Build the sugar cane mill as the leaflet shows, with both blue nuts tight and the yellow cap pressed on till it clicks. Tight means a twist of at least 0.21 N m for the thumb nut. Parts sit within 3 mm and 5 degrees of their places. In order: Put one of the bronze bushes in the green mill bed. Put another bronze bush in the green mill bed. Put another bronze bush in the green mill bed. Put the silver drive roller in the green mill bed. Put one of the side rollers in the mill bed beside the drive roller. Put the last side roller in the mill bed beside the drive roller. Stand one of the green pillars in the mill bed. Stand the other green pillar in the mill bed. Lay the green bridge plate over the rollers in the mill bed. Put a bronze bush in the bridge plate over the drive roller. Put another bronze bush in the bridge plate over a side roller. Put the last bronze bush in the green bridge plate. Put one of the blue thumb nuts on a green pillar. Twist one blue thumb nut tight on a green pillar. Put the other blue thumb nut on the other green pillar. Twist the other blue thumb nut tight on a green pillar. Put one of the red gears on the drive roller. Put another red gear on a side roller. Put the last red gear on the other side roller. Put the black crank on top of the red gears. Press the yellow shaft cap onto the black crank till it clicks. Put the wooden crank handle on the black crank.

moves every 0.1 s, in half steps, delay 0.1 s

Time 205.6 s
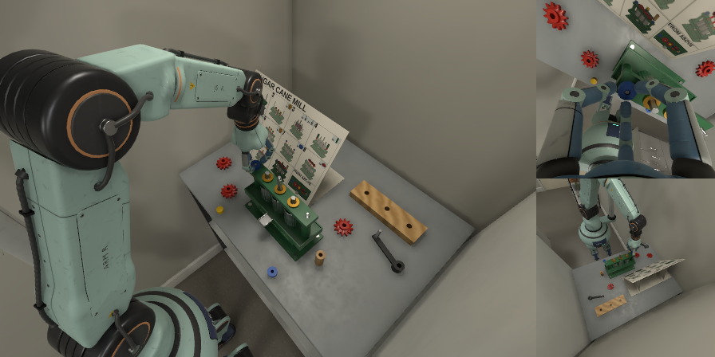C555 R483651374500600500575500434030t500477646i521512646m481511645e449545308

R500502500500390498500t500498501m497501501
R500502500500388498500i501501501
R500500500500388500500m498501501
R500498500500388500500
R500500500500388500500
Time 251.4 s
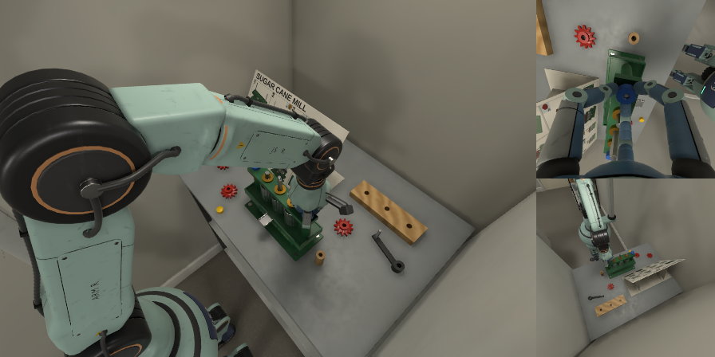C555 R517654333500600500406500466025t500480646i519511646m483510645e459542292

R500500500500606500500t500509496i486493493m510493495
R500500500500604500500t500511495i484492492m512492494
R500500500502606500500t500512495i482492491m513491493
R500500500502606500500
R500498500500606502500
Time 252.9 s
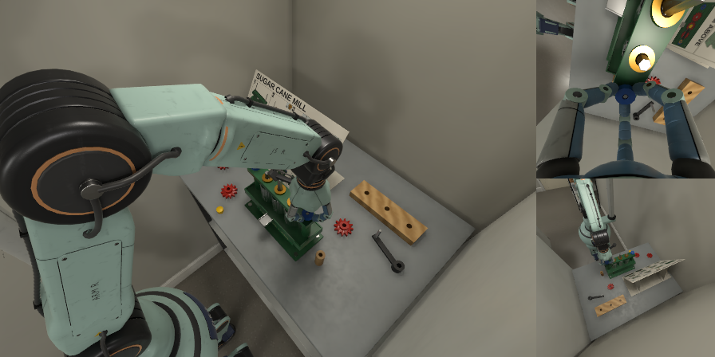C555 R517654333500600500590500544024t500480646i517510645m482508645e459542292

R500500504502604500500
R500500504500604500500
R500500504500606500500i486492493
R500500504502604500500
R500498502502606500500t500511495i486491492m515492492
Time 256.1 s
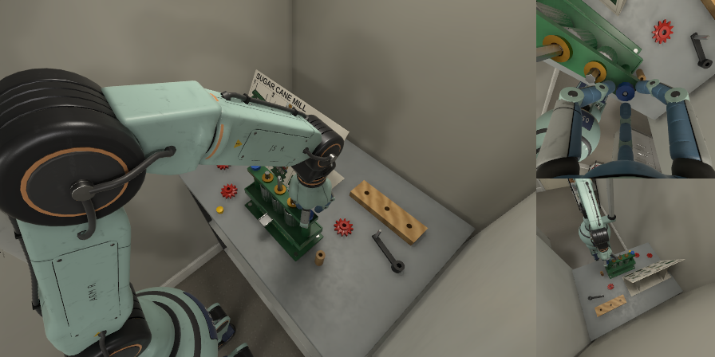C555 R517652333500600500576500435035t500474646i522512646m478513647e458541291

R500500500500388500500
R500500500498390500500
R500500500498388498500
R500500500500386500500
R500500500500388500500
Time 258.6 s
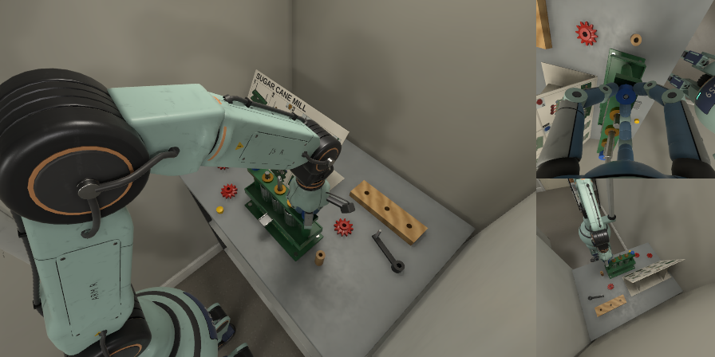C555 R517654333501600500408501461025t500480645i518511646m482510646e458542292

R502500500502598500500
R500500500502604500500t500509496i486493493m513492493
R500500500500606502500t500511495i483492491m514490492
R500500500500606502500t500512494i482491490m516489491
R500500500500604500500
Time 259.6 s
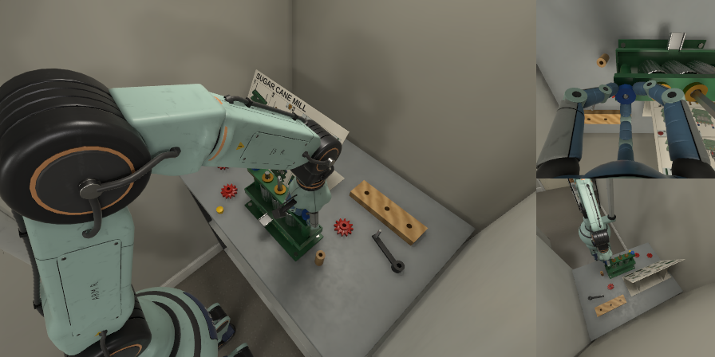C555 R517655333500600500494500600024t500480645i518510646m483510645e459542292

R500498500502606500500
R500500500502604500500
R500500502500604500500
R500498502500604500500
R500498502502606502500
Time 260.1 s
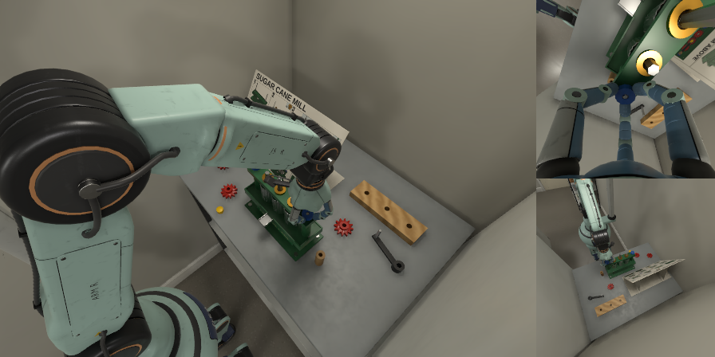C555 R517655333501600500580500560024t500480645i517510645m483509645e459542292

R500498500502606500500
R500500500502604500500
R500500502502606500500
R500498502500606500500
R500498502500606500500
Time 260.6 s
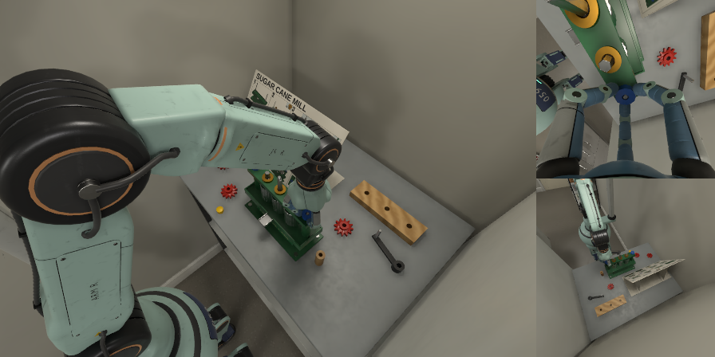C555 R517655333501600500594500466024t500480645i517511645m482509646e459542292

R500500502502604500500i483491491m518490490
R500500500502604500500
R500498500502606500500
R502498502500604500500
R502500502500604502500
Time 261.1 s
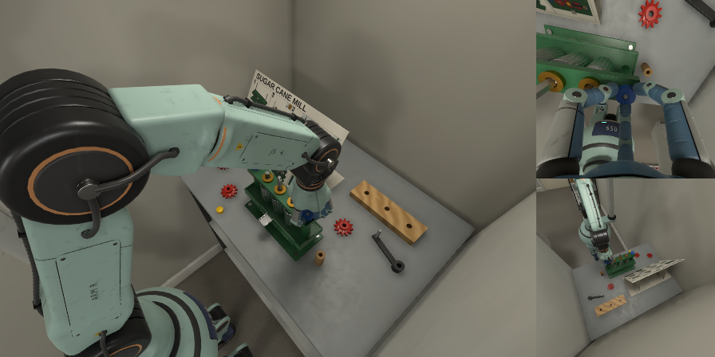C555 R517655333501600500523500403024t500480645i517510646m483510646e458542292

R500500502502606500500
R500498500502604500500
R502498500500604500500
R502500502500574500500i482492490m516489490
R500500502500532500500
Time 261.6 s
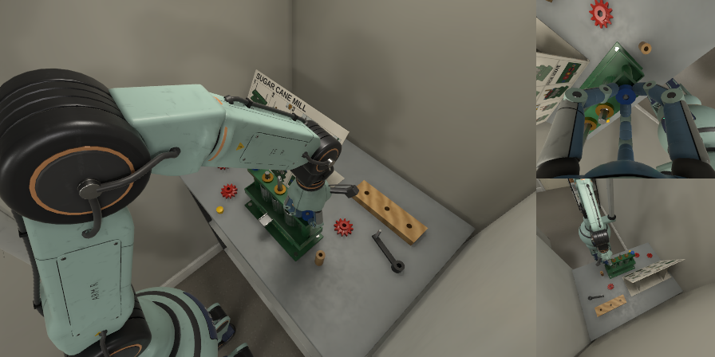C555 R517655333501600500434500425024t500480645i517511646m483510646e459542292

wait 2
Rt500508497i488494495m511493495
Rt500502499i497498499m503498499
Rt500498500i501501500m499501500
Rt500497500i502501500m498501500
hold
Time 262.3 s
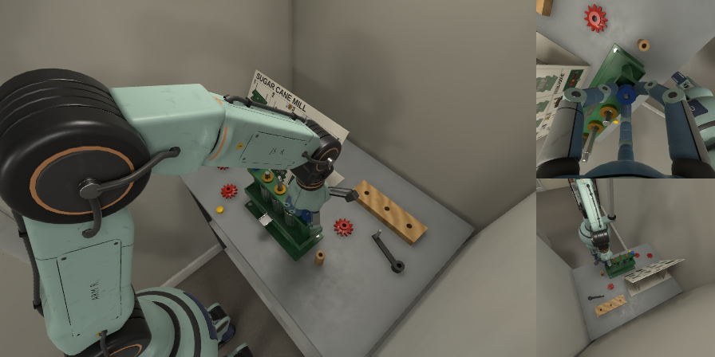C555 R517655333501600500429500430028t500479645i519512646m482511646e459542292

Rt500499500
R500498500500486500500
R500494498500444500500
R502490498500406500500
R502488498500390500500
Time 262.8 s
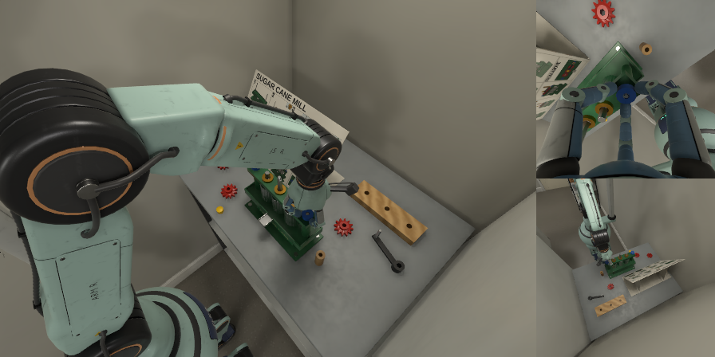C555 R517654333500600500452500412030t500477645i520512646m480511646e458542292

R500490500498388500500
R500494500498386498500
R500498500500388500500t500499500i501501500m499501500
R500500500500388500500t500498501i502501500m498501500
R502500500500388500500t500498501
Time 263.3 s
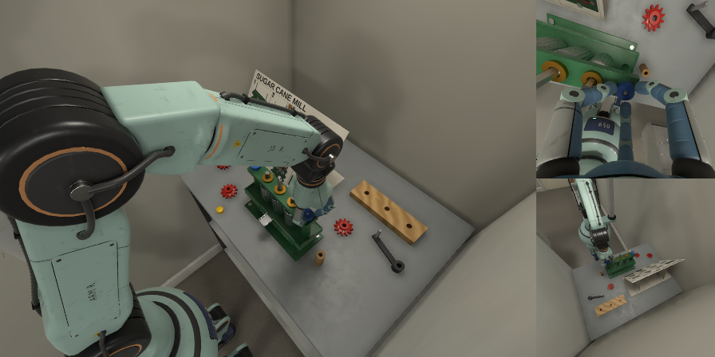C555 R517652333500600500553500415031t500477645i521513646m480512646e458541291

R500500500500388500500t500498501
R500500500500388500500
R500500500500388500500
R500500500500388500500
R500500500500388498500m499500501
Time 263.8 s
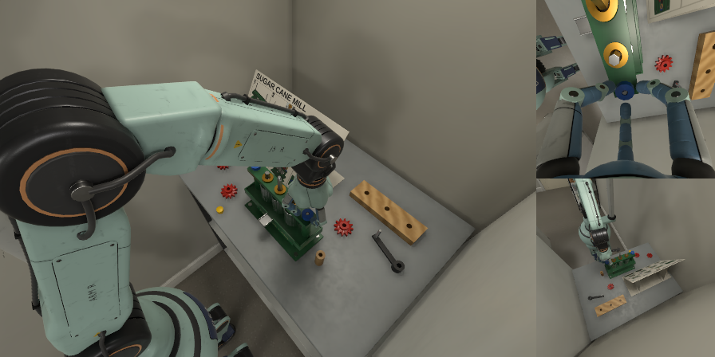C555 R517652333500600500600500505035t500475647i522513646m478513646e458541291

R500500500500388498500
R500500500498388500500
R502500500498388500500
R502500500500390500500
R500500500500388500500
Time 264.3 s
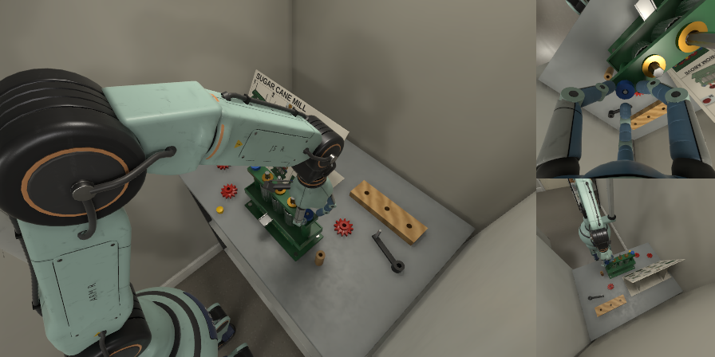C555 R517652333500600500545500589036t500475647i522513646m477513647e458541292

R498500500500386500500
R500500500500386498500
R500500500500388498500
R500500500498388500500
R500500500498386500500
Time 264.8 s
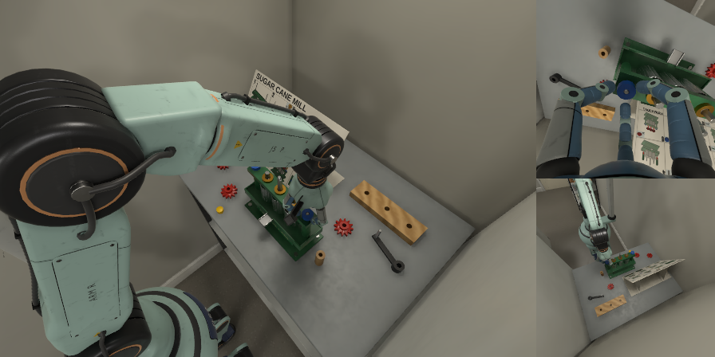C555 R517652333500600500444500583036t500475647i522513646m477513647e458541291

R500502500500386500500
R500506500500388500500
R500510500500388500500t500505500i496497500m505497500
R498512500500388498500
R498510500500402498500t500505500m506497500
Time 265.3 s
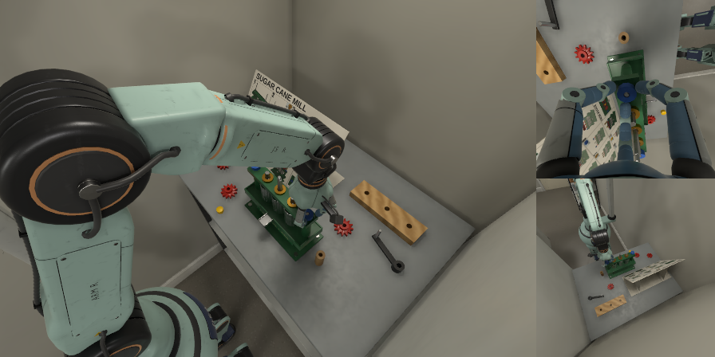C555 R517654333500600500400499492031t500477647i520512646m479511647e459542292

R500504500500444500500t500505500m503499500
R500502500t500503499i497498499m505499498
R500502500500498500500t500513493i482490490m520491489
Rt500523487i470483480m532484478
R500500500500512500500t500527484i466480475m536481473
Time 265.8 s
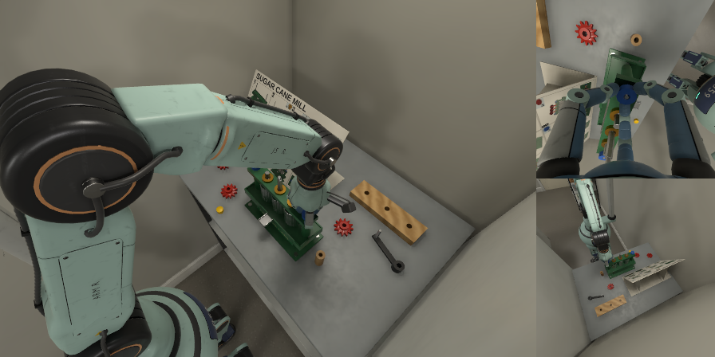C555 R517655333500600500410500457024t500482646i518511646m482509646e459542292

R500498498500552500500t500520489i473484482m529486481
R500498498500586500500t500518491i474486485m526489484
R500498498500600500500t500520489i472485482m529487481
R500498500500602500500t500523487i469484478m532485478
R498500500500602500500t500525484i465482474m535484474
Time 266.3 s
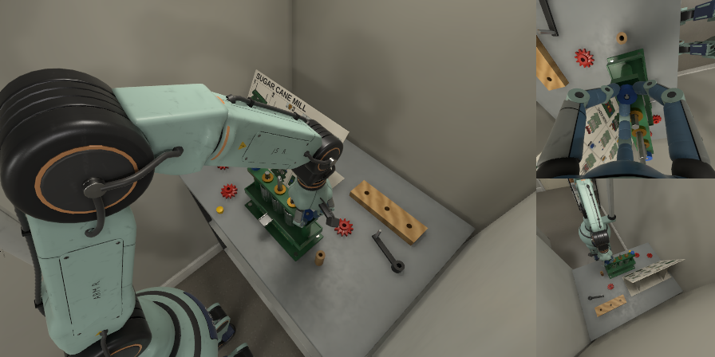C555 R517655333500600500402500520023t500482646i519510646m483508646e459542292

R498498500502602500500
R498498500502602500500
R498498502500602500500t500525485
R498498502500602502500
R498498502500602502500
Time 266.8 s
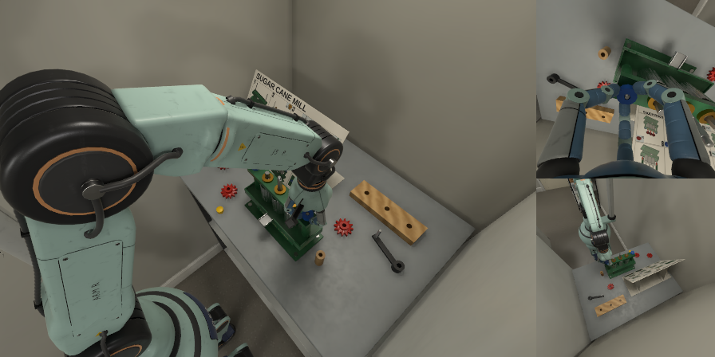C555 R517655332500600500460500592022t500482645i519510646m483508646e459542292

R500498504500602500500
R500498504500602500500
R500498504500602500500
R500498504500602500500
R500498506500604500500
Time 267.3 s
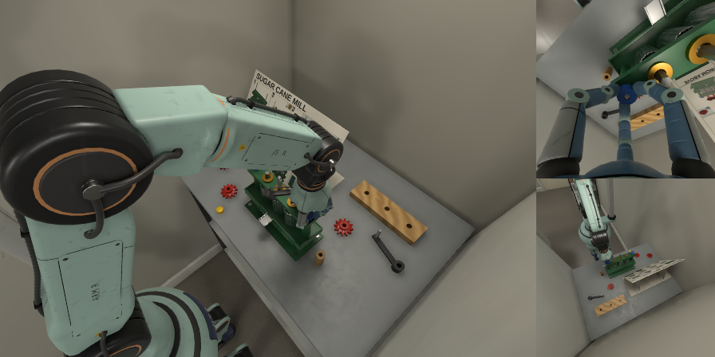C555 R517655332499600500552501585022t500482645i519510646m483508646e459542292

R502498506502598500500
R502498504502586498500
R504498504500574498500i464483474m536485474
R504498504500570500500
R504498504500570500500
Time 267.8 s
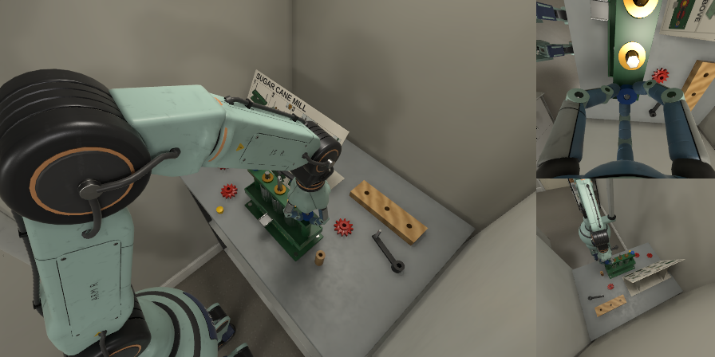C555 R516655332500600500598500520022t500482645i519509646m483508646e459542292

R504498504500570500500
R504498504502568500500
R506498504502570500500i463485474m534483474
R506498504500562500500
R506498502500536498500i461490474m532479474
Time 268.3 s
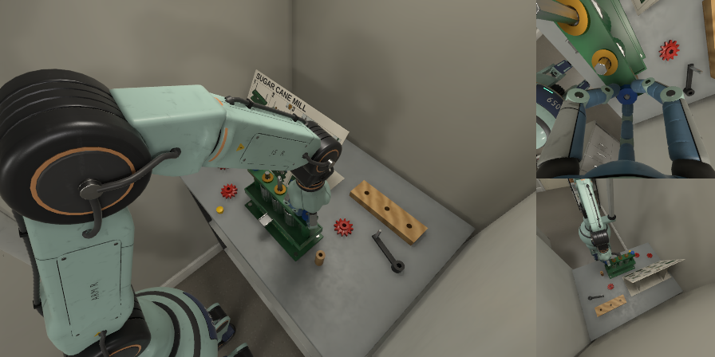C555 R516655332499600500590501457022t500483645i520505645m486513646e459542292

R506498502i460493474m531476474
Ri460494474m530474474
Rt501524486i459495474
R506498502500504500500t501524486i459496474m530473473
R506498502500518500500
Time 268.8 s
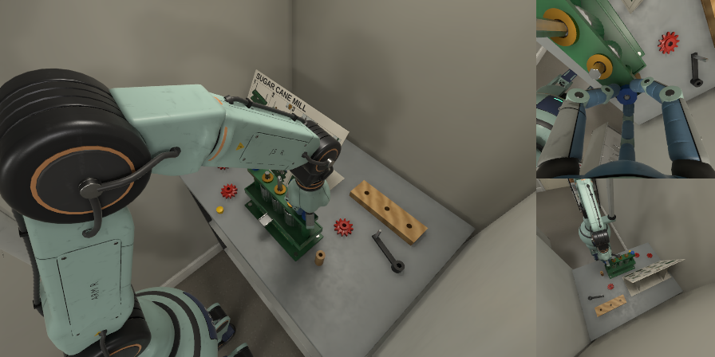C555 R516655333500600500585500448022t500483645i520504645m486514646e459542292

R506498500500528500500t501524486m529473474
R506498500502534500500t501524485i459496473m529473473
R506498500502536498500t501524486i458497473m529472473
R504498500500536498500
R504498500500532500500
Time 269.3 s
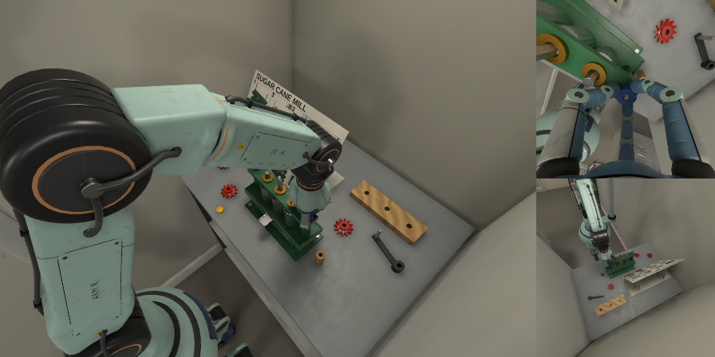C555 R516655333500600500568500426022t500482645i519507645m485512646e459542292

R504500500500524500500t501525485i461493473m529472473
R502500500500516500500
R500500500500496500500t501526485i463490474
hold
hold
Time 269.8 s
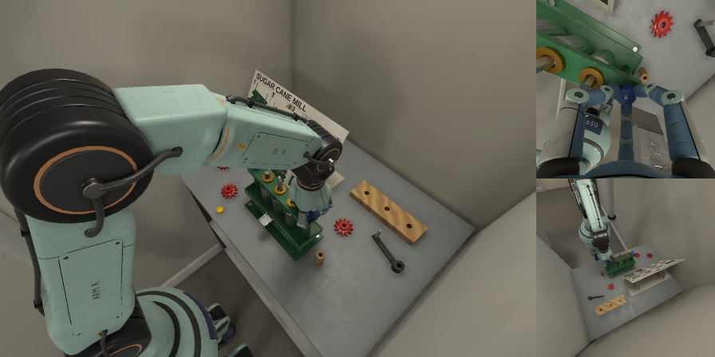C555 R517655333500600500560500420022t500482645i515513645m484511646e459542292

hold
Rt501526485i465487475
Rt501518491i476489486m523483485
Rt500504498i493498497m505495497
Rt500499500i501501500m499500500
Rt500497500i502502500m497501500
Rt500497500i502503500m497501500
hold
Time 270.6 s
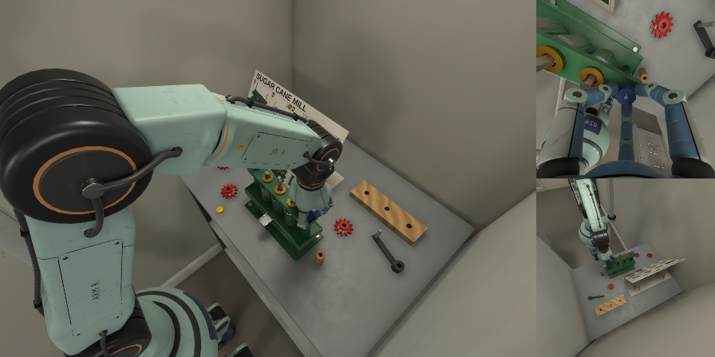C555 R517655333500600500560500420026t500480646i517513646m482513647e459542292

Ri501501500m498501500
Rt500498500i502499500m498500500
Ri503498501m498500500
Rt500498501
Rt500498501i502499501m499500500
hold
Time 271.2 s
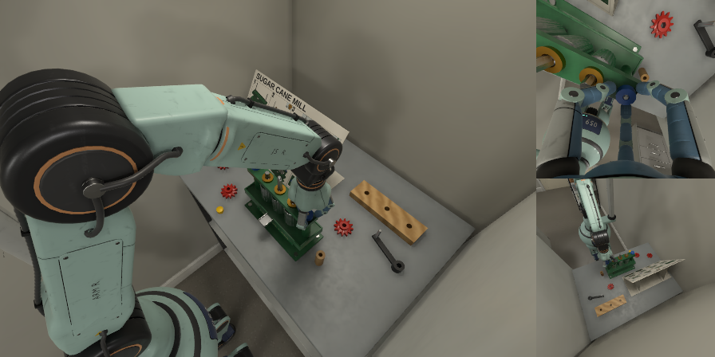C555 R517655333500600500560500420035t500475647i521514647m478513647e459542292

Ri501499500
R500494500t500492500i507503500m493504500
R504478500t500487500i512506500m488506500
R512470502
R532484506500502500500t500494500
R552508509500504500500
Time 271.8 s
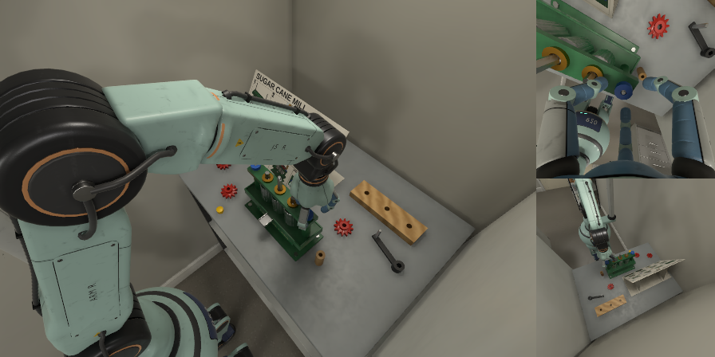C555 R518650333500600500559500420059t500462647i532519647m467519647e458542292

R566538515500506500500m499501500
R568562521500508500500
R560576523500508500500
R554584525500508498500
R550586525500508498500
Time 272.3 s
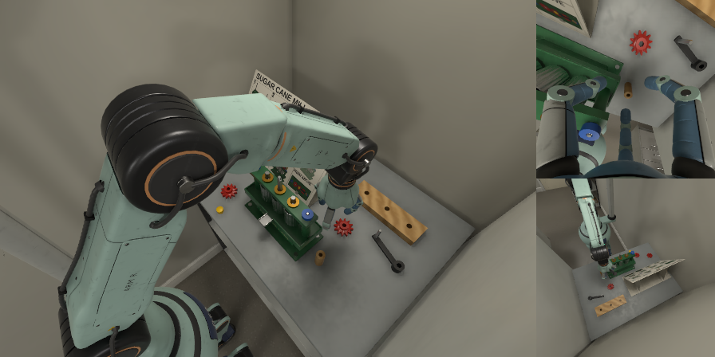C555 R535664338499600500554500416062t500461647i534520647m466520647e473552299

R544586526502508498500
R540588524502508498500
R534580520500508498500
R520566514500506498500
R508548508
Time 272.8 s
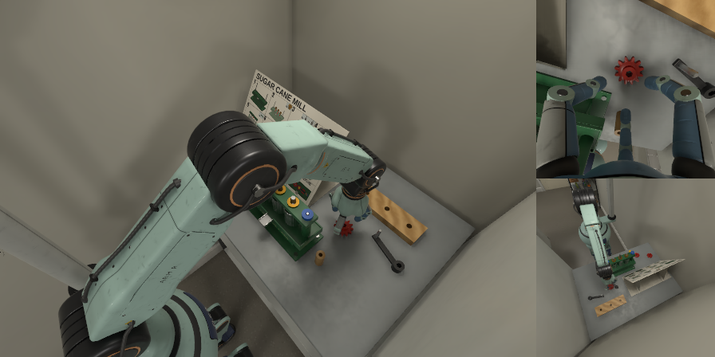C555 R546687344499600499548500412062t500461647i534520647m466520647e488569308

R502524502
hold
hold
R506520500502502498500
R510540500
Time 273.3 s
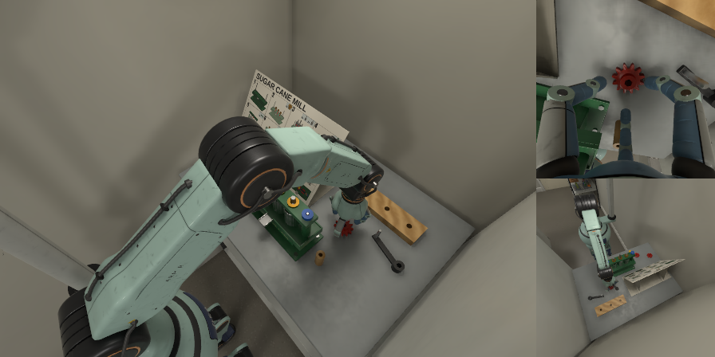C555 R547692345500600500547500412062t500461647i534520647m466520647e490574310

R508548500
R504540502
R498526500
hold
hold
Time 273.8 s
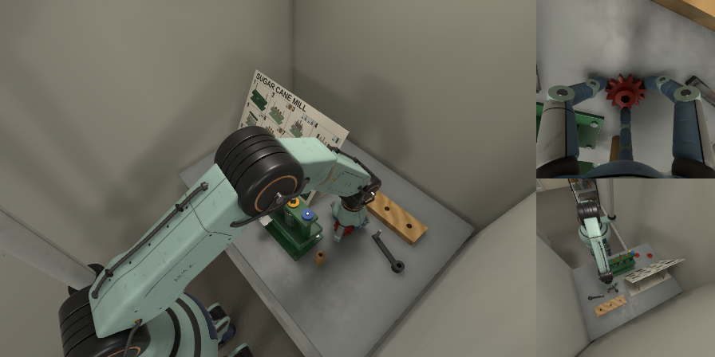C555 R548701345500600500547500411062t500461647i534520647m466520647e494580312

Rt500506500i494497500m505497500
Rt500512500i489494500m511494500
Rt500512500i489494500m511494500
Rt500502499i497498498m502498499
Rt500506497i490494495m509495496
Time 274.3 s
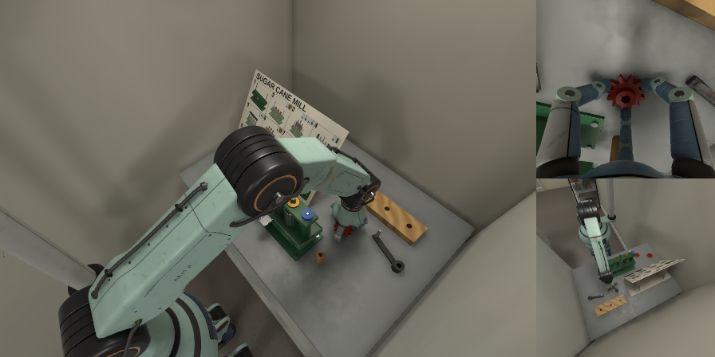C555 R548701345500600500547500411048t500469648i528516648m472516648e494580312

Rt500512494i483490491m516491492
Rt500513494i483490492m517490492
Rm516491493
Rt500512496
hold
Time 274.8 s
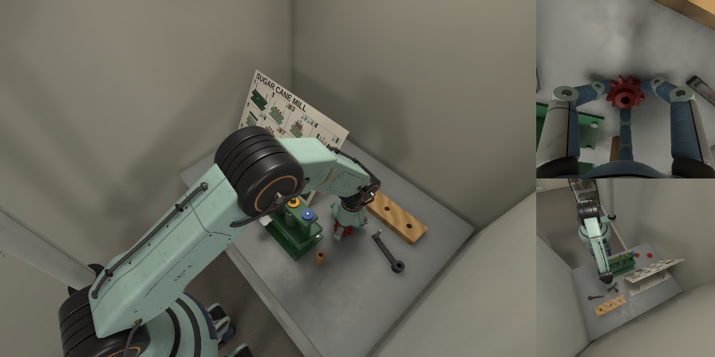C555 R548702345500600500547500411045t500469645i526515646m473515646e494580312

hold
R500472500
R500442500
R498418500500502500500
R494404502500504500500
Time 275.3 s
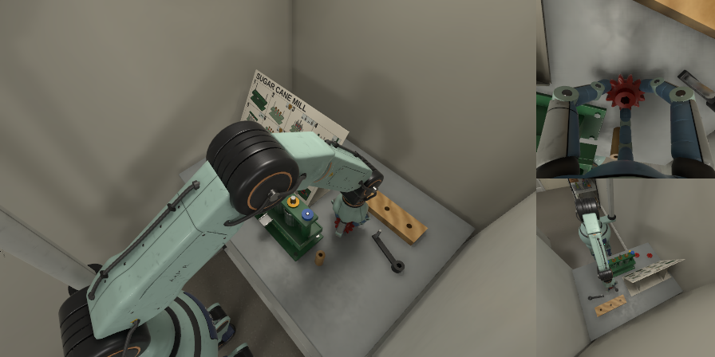C555 R548694345500600500546500411045t500469646i526515646m473515646e492576310

R490396504
R482400504500502500500
R470406508500504500500
R456412512
R444418515498502502500
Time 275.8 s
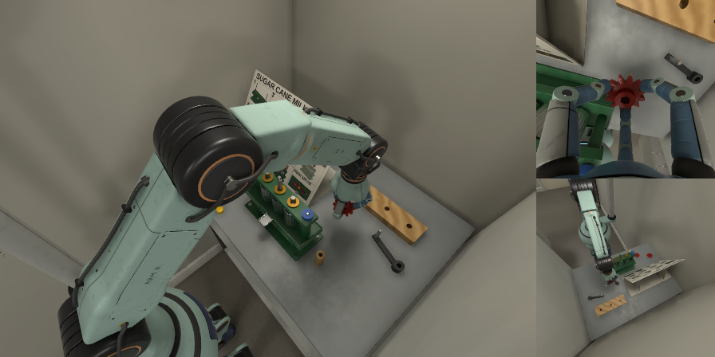C555 R543667346501600501543500410045t500469646i526515646m473515646e481561305

R434424515498502502500
R430426517500504500500
R428426517
R426430515500504502500
R426434515
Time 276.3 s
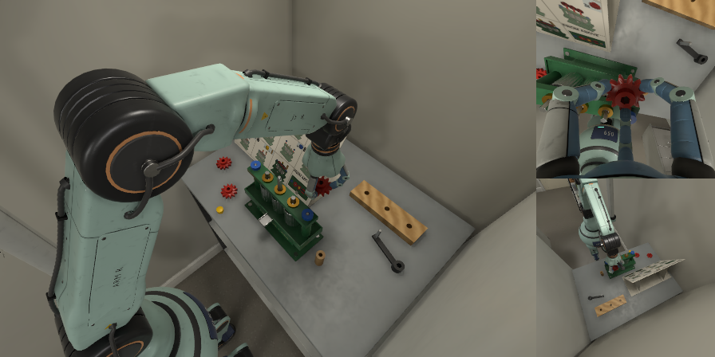C555 R524646350502600501541500409045t500469646i526515646m473515646e465548300

R420440513500502502500
R418448511500502500500i485490494
R426462509500504500500
R438480509
R462504506
